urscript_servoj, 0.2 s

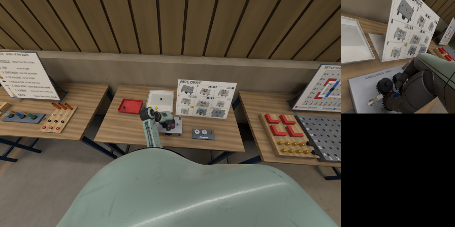R joints 10 5 110 -36 -102 63, 504 -190 115, 0 1 -100, 8 -100 0, 16, tips 24 28 150, 21 76 149, 8 52 90, -13 48 80. Torso joints 719. Base. Head -26 56. Camera 95 -31 887, 50 -25 -83, -44 -90 0
servoj([0.1773, 0.0926, 1.9260, -0.6302, -1.7773, 1.1027])
rq_move(219)
set_thumb([0.024, 0.028, 0.150])
set_index([0.021, 0.076, 0.149])
set_middle([0.008, 0.052, 0.090])
set_ring([-0.013, 0.048, 0.080])
set_torso([0.719])
set_base([0.000, 0.000, 0.0000])
set_head([-0.4576, 0.9790])

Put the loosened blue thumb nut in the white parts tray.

servoj([0.1887, 0.0624, 1.9576, -0.6304, -1.7741, 1.0905])
rq_move(246)
set_thumb([0.018, 0.036, 0.149])
set_index([0.020, 0.078, 0.150])
set_middle([0.007, 0.052, 0.089])
set_ring([-0.013, 0.048, 0.079])
set_base([0.000, 0.000, -0.0001])
set_head([-0.4546, 0.9789])
